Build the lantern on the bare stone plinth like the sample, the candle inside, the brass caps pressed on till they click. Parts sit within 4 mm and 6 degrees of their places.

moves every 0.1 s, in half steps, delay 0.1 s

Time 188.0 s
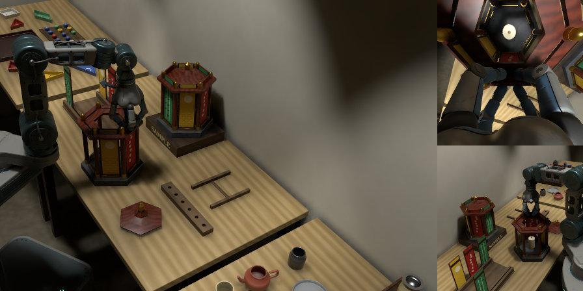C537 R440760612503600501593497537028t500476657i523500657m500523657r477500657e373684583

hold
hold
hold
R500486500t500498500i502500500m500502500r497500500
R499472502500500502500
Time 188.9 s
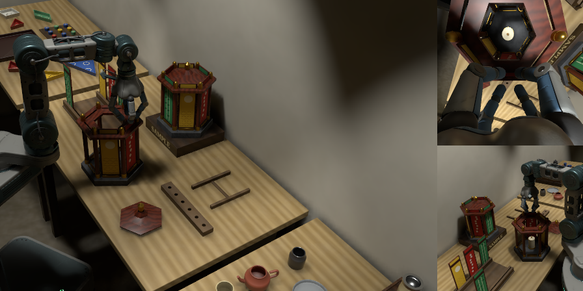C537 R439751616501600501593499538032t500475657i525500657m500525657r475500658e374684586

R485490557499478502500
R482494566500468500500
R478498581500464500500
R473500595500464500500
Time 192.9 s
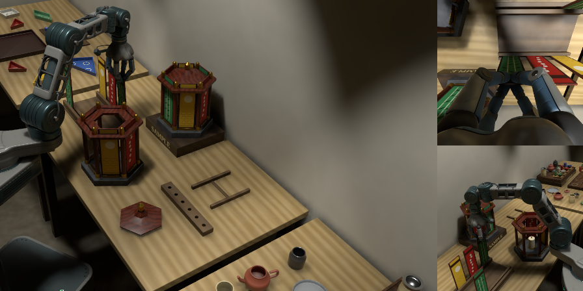C537 R418761699500600500515500599006t500487657i513500656m500512657r488500657e384694635

R510414481t500523485i469500477m500468476
R519420467e486484495
R526428453e482482492
R530430442e492486483
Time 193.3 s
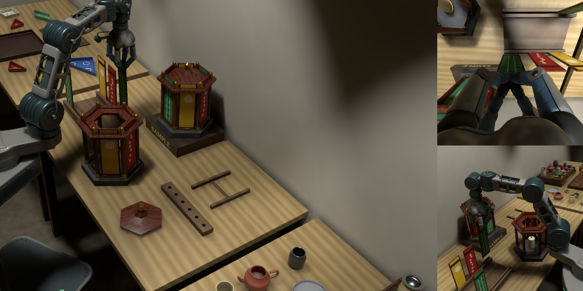C537 R421744692500600501515499599005t500487657i513500656m500512656r488500657e381691633

R537430432
R546432424
R543436422
R541438423
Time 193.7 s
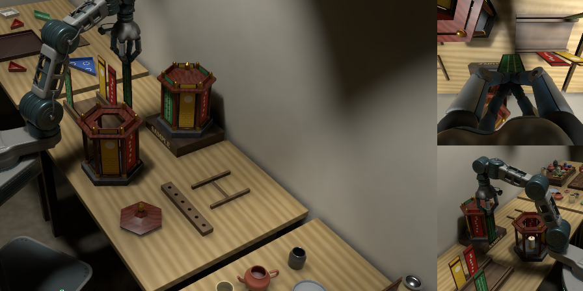C537 R430729677500600501515499599005t500487657i513500656m500512656r488500657e384690627

R543438420
R538442415500500498500
R529448411503500495500
R514452402506500492500
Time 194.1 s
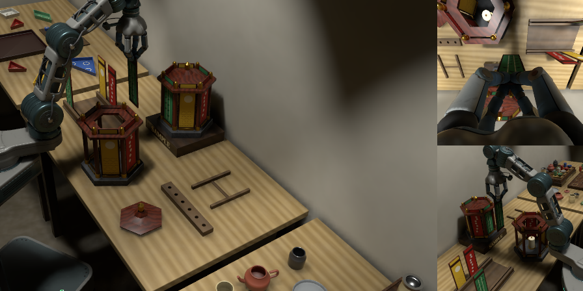C537 R437717659502600502515498599005t500487657i513500656m500512656r488500657e387689620

R503458397508500490500
R495468399507500488500
R491476408504500491500
R492486430501500494500
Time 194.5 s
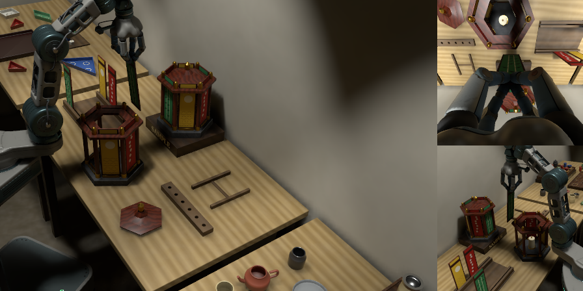C537 R437710638509599507514492599005t500487657i513500656m500512656r488500657e379685604

R496496456
R497500480
hold
hold
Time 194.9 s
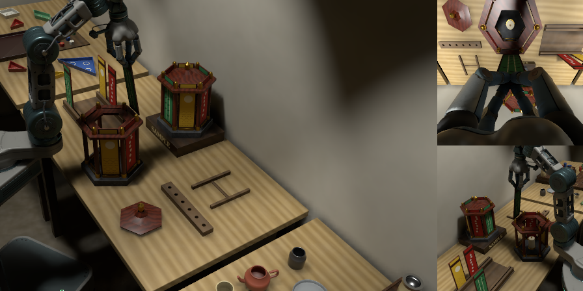C537 R436709632511599507514492599005t500487657i513500656m500512656r488500657e376684600

R500500500
Ri469499478m499468476
R498500499i469499478m499468476r534499476
R495500495497502503500
R490500492495502505500
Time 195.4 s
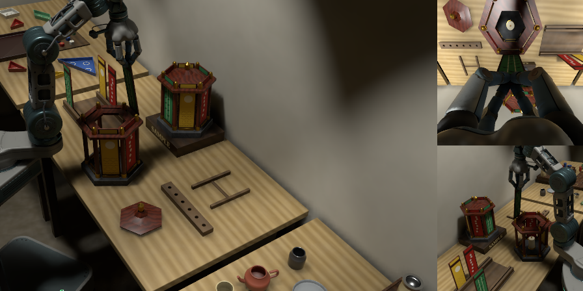C537 R436709631510599506515493599005t500487657i513500656m500512656r489500657e376684600

R490502494493502506500
R495502495495500503500i469499478m499468476r534499475
R500504500497500503500i469499478m499468476r534499475
R505506503499500504500i469499478m499468476r534499475
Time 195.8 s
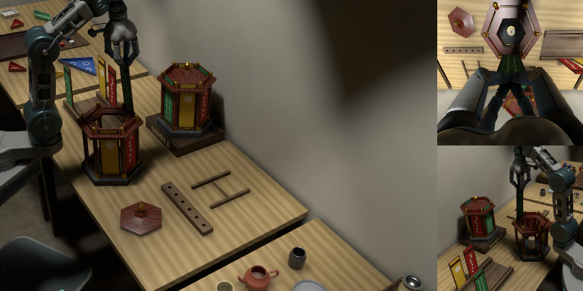C537 R434710630507600502515497599005t500487657i513500656m500512656r489500657e377684601

R510510506497500505500i469499478m499468476r534499475
R510512506i469499478m499468476r534499475
R510512506497500505500i469499478m499468476r534499475
R507512504i469499478m499468476r534499475
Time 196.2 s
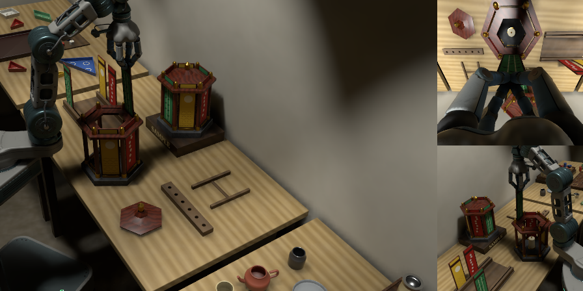C537 R436711631504600501515499599005t500487656i513500656m500511656r489500657e380685603

Ri469499478m499468476r534499475
hold
hold
R500504500500500500500
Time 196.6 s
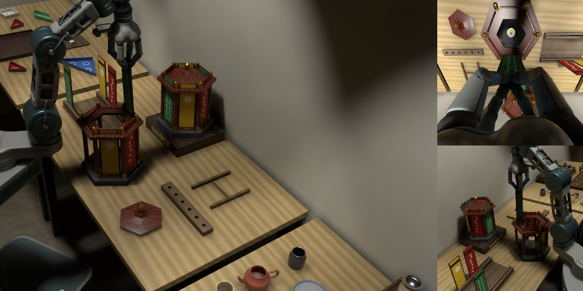C537 R436711631503600500515499599005t500487656i513500656m500511656r489500657e381685604

R496498499501500498500
R496492499503500495500
R496486501503500495500
R505488505
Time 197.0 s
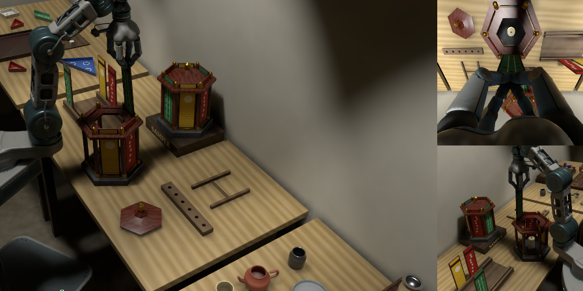C537 R436709631506600502515497599005t500487656i513500656m500511656r489500657e379685603

R513496511501500498500
R512500507
hold
hold
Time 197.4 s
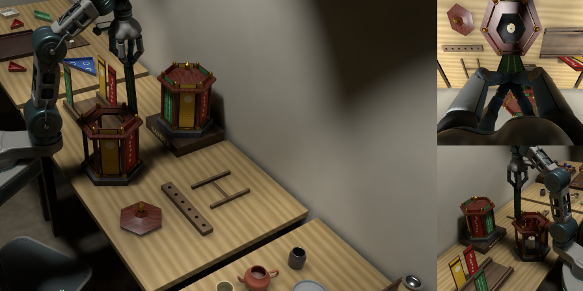C537 R438709633507600503515496599005t500487656i513500656m500511656r489500657e381685604

hold
hold
R495500497
R490502494498500500500
R488502491
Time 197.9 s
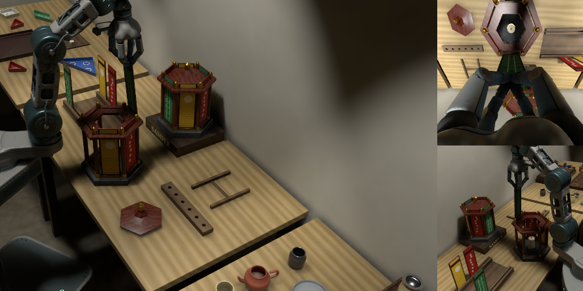C537 R437709632507600502515497599005t500487656i513500656m500511656r489500657e380685603

R490502492499498502500
R495504495
R502506501499500502500
R507508504499500504500
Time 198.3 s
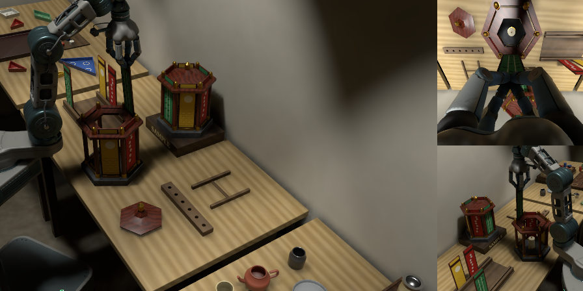C537 R436710631505600501515498599005t500487656i513500656m500511656r489500657e379685603

R510510506499500504500
R512512506497500505500
R507510504
R505508503
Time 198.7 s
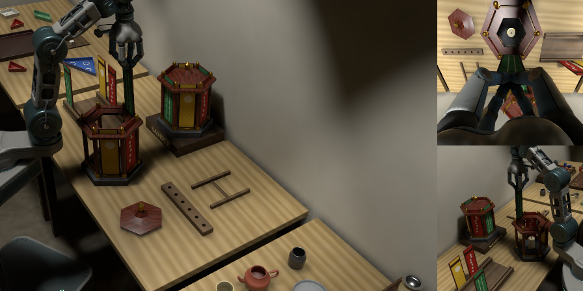C537 R438712632502600500515500599005t500487656i513500656m500511656r489500657e382685604

hold
hold
hold
R500518500
R500538500500500502500
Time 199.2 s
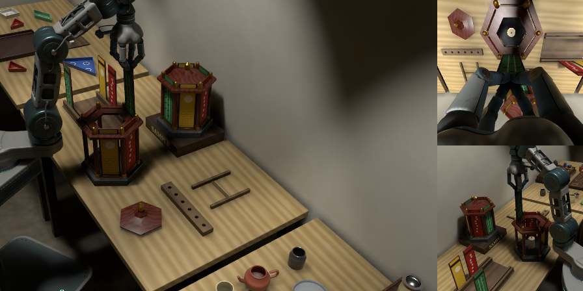C537 R438713632502600500515500599005t500487656i513500656m500512656r489500657e381685604

R502562500
R504578501
R502588500500500502500
R502588500
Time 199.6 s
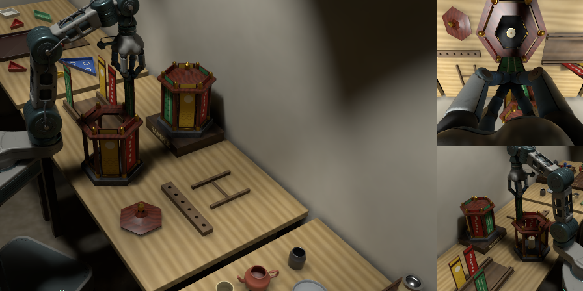C537 R438727632501600500515500599005t500487656i513500656m500511656r489500657e377684600

R502582500
R500576500
R500564500
R500554500498500500500
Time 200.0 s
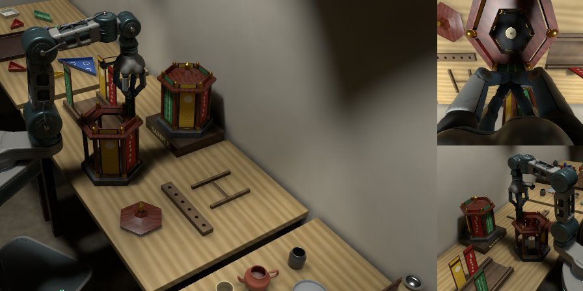C537 R438745632500600500515500599005t500487656i513500656m500511656r489500657e375684599

R499546502
R499542502
R499538502500500498500
R500536500
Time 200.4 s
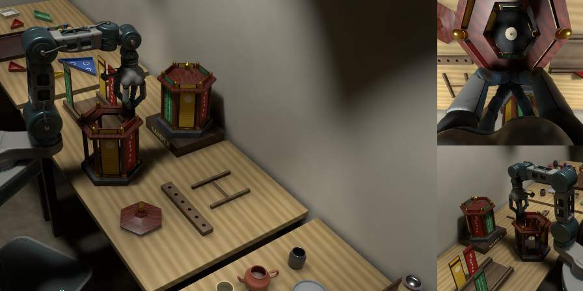C537 R438754632500600499515501599005t500487656i513500656m500511656r489500657e375684599

R500530500
R500520500
R500510500
hold
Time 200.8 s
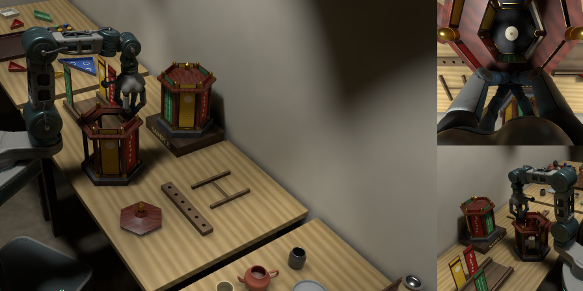C537 R438760633500600499515501599005t500487656i513500656m500511656r489500657e375684599

hold
Rt500512494i483500490m500482490r519500489
Rt500499500i499500500m500499500r501500500
R500500500t500498500i502500500m500502500r498500500
R500500500t500496500i504500500m500504500r496500500
Rt500493499i508500499m500509499r490500499
Rt500492500i510500500m500510500r489500499
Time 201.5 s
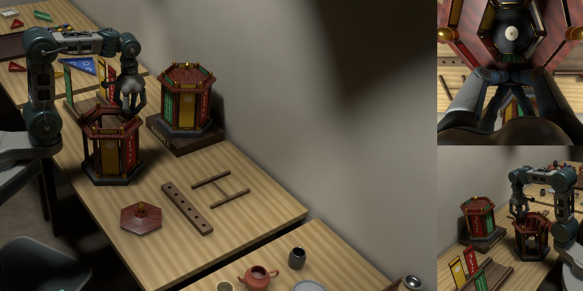C537 R438760633500600499515501599015t500482657i518500656m500516657r483500657e375684599

hold
Rt500498501i502500501m500503501r497500500
hold
Rr501500501
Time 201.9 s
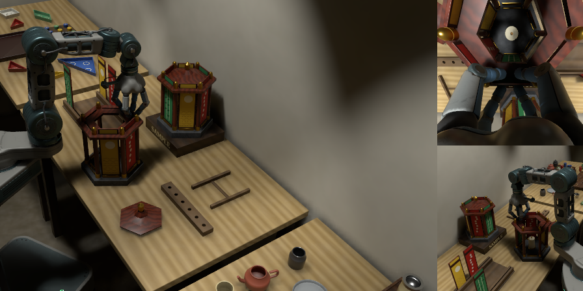C537 R438760633500600499515501599028t500477657i524500657m500523657r476500657e375684599

hold
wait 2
R500486500t500497500i502500500m500502500r498500500
R498470500
R490456509t500498500m500502500
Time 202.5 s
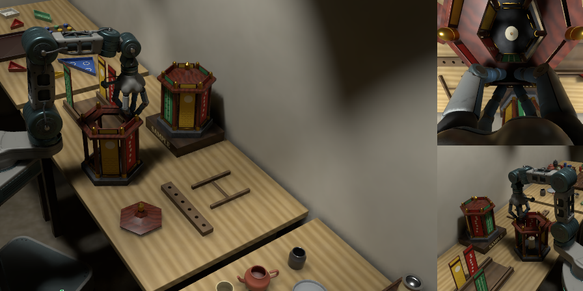C537 R439758633500600499515501599029t500476658i524500657m500524658r476500658e375684599

R476450522502500501500
R455460545
R437476564
R426490577
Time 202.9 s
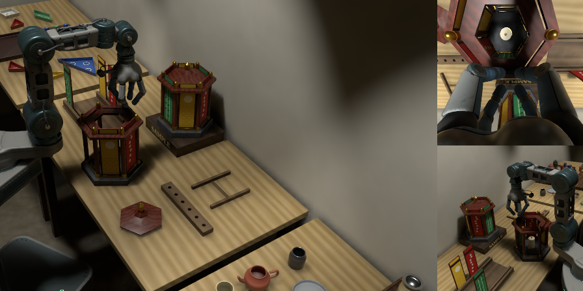C537 R432749639500600500515500599032t500474658i525500657m500525658r475500658e370684601

R424498577
R426502577
R426502577
R424500577
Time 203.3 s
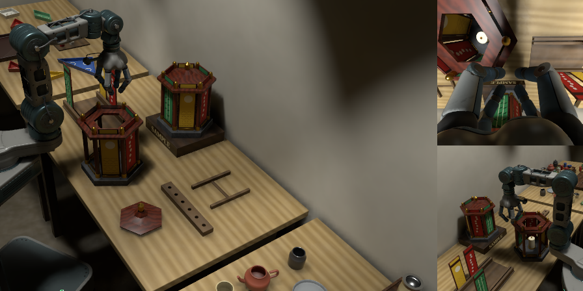C537 R416749656500600500515500599032t500474658i525500657m500525658r475500658e365684605

R423500575
R423502575
R426502577
R426502577
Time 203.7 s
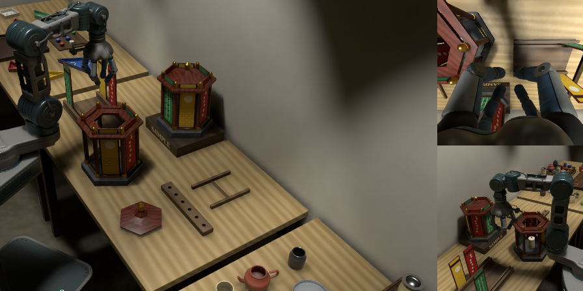C537 R400749672500600500515500599032t500474658i525500657m500525658r475500658e361684612

R426502577
R424502577
R424502577
R426502577
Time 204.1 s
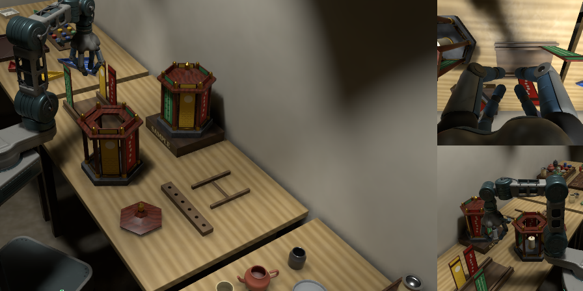C537 R384749689500600500515500599032t500474658i525500657m500525658r475500658e358684623

R426502577
R426508577
R427516575
R434528569
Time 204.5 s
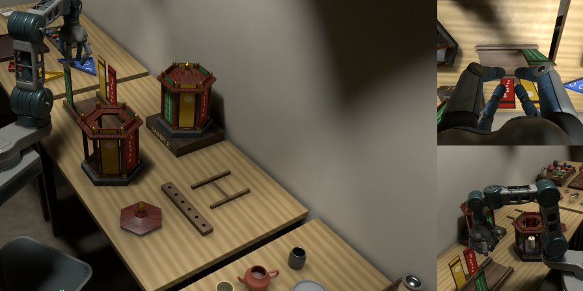C537 R368751706500600499515501599032t500474658i525500657m500525658r475500658e353685637

R444538558
R464540537
R483534516
R497520503
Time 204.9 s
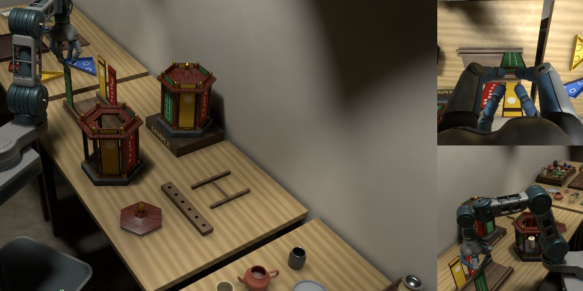C537 R358758716500600499515501599032t500474658i525500657m500525658r475500658e350687645

hold
hold
hold
R500510500
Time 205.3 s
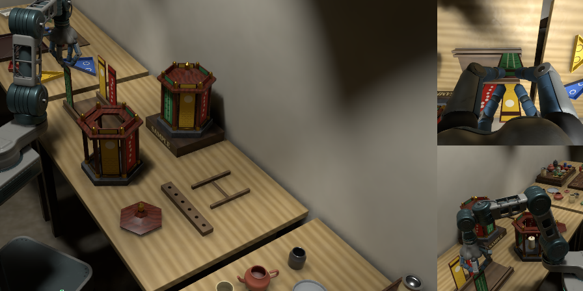C537 R358760716500600500515500599032t500474658i525500657m500525658r475500658e351687645

R500522500t500505500i496500500m500495500r506500500
R498530500
R500528500t500505500i496500500m500495500r506500500
R500516502t500505500i496500501m500494500r506500500
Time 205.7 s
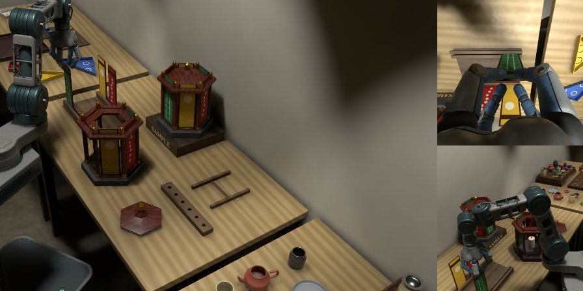C537 R357765716500600500515500599024t500479658i522500657m500521658r479500658e351688646

Rt500505500i496500500m500495500r506500500
R500500500t500505500i495500500m500494500r506500500
Rt500505500i494500500m500494500r506500500
Rt500501500m500494500r501500500
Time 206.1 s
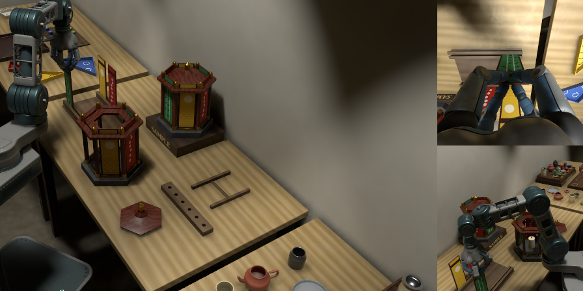C537 R357766717500600500515500599013t500484658i518500657m500516658r485500658e351688646

Ri497500500m500499499r500500499
Rt500510495i487500493m500486492r516500492
R500494500t500519489i475500484m500474483r529500482
R500478500t500525484i466500474m500465474r537500473
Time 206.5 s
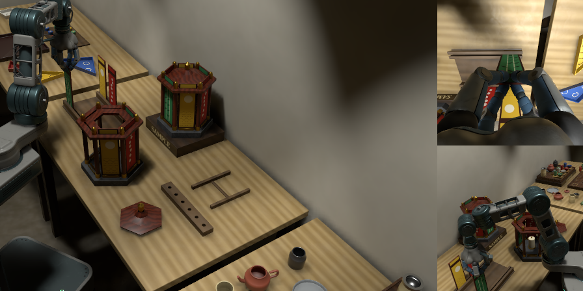C537 R357766717500600500515500599008t500486657i514500657m500513657r487500657e351688646

R501454498i467500476r535500474
R504428493
R511416477t500522486i469500477e508494473
R524416453
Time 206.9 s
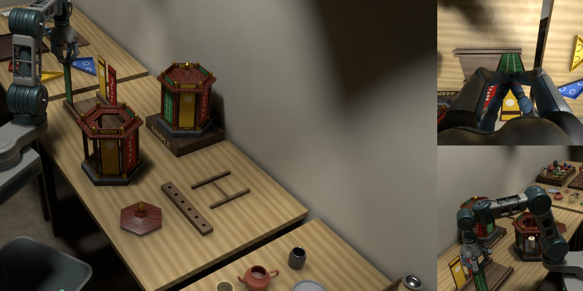C537 R358754716500600500515500599005t500487656i513500656m500512657r488500657e351687642

R536424432
R541434423e523488433
R543444418e525492431
R546448413
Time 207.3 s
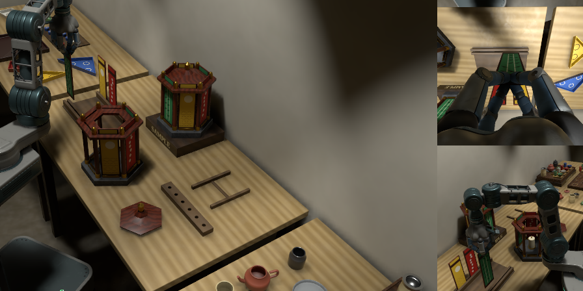C537 R365739702500600501515499599005t500487656i513500656m500512657r488500657e355684628

R545450411
R545452411
R547452413
R547452413
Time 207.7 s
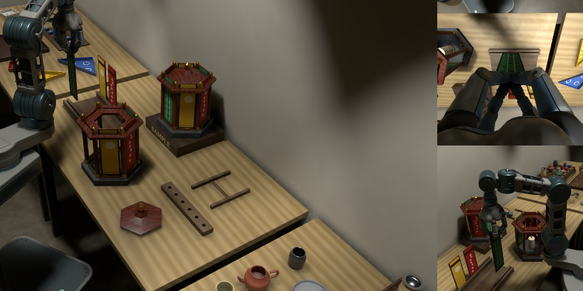C537 R374728683500600501515499599005t500487656i513500656m500512657r488500657e357684614

R546452413
R547452411
R547452411
R543454410501500498500
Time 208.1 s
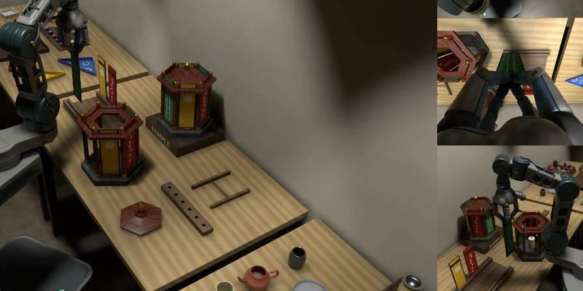C537 R384718664500600501515499599005t500487656i513500656m500512657r488500657e357685604

R538458409503500497500
R532464406507500496500
R528468409509500496500e516506418
R525472412509500494500e536502399
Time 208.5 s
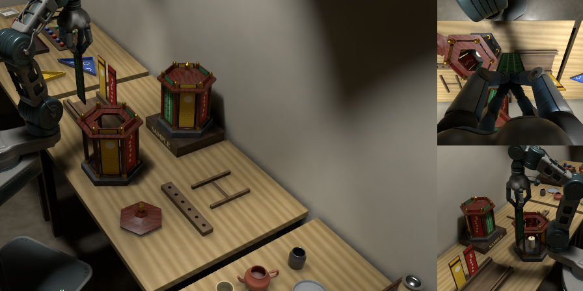C537 R391710645502600506515494599005t500487656i513500656m500512657r488500657e358686590

R524474408508500492500e534500398
R521476407506500492500e517500404
R522476402504500491500e502498411
R527480403502502489500e489496425
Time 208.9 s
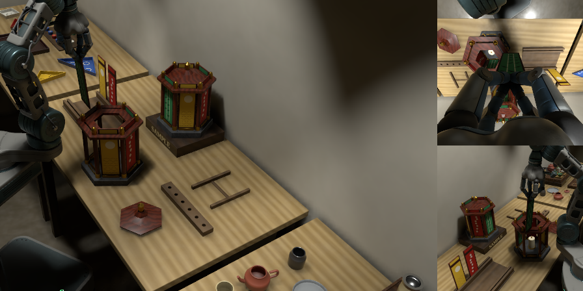C537 R396704626508599511514488598005t500487656i513500656m500512657r488500657e361686570

R529488413498502490500e481498443
R534508443493500497500e488496474
R539526472489500507500
R536532496488500511500i468499477m499467476r534499474
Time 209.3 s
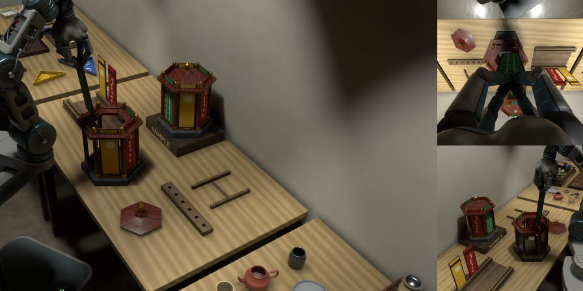C537 R402704610512599509514489598005t500487656i513500656m500512657r488500657e359685563

R526528506490502509500
R512518506495500505500
R505506503i468499476m499467475r534499474
Ri468499476m499467475r534499474
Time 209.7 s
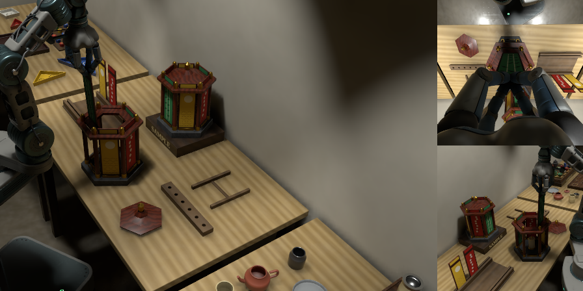C537 R407709611505600504514496599005t500487656i513500656m500512657r488500657e362684566

Ri468499476m499468475r534499474
Ri468499476m499468475r534499474
R495502497i468499476m499468475r534499474
R489502488500502500500i468499476m499468476r534499474
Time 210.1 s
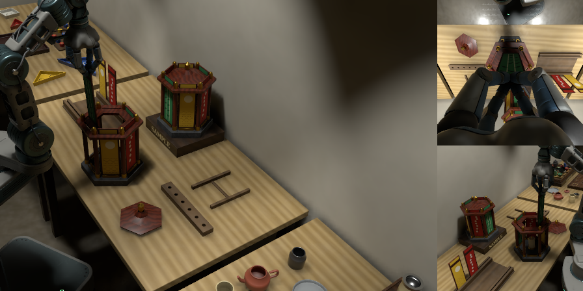C537 R407709611506600504514495599005t500487656i513500656m500511656r488500657e361684566

R485502481i468499476m499468476r534499474
R483502479i468499476m499468476r534499474
R486504485500500502500i468499476m499468476r534499474
R495504495499500502500i468499476m499468476r534499474
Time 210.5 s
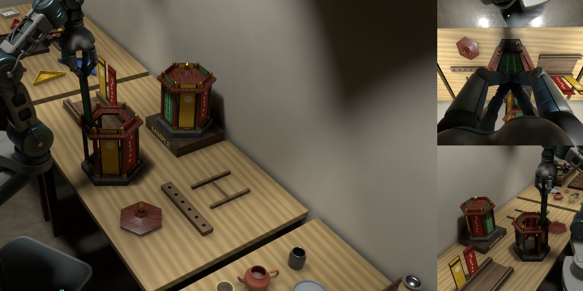C537 R403709607505600504515495599005t500487656i513500656m500511656r488500657e358685562

R503506503i468499476m499468476r534499474
R508510508497500503500i468499476m498468476r534499474
R508512506i468499476m498468476r534499474
R505512505499500502500i468499476m498468476r534499474
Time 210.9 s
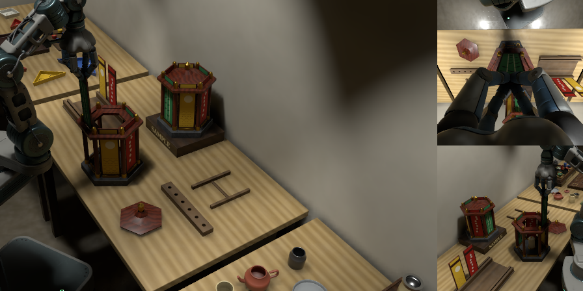C537 R405711608504600502515497599005t500487656i513500656m500511656r488500657e359685563

R503508503499500502500i468499476m498468476r534499474
Ri468499476m498468476r534499474
Ri468499476m498468476r534499474
Ri468499476m498468476r534499474
